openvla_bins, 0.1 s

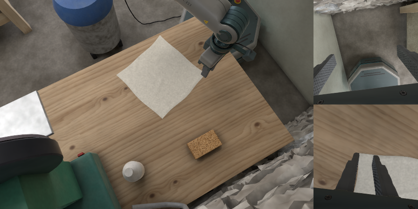R 192 -127 765, 1 28 96, -69 69 -19, 28. L 746 -207 595, 2 28 96, -88 46 -12, 128. Camera 765, -2 -29 -96

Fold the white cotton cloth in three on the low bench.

125 128 137 128 128 128 56 128 128 128 128 128 128 255
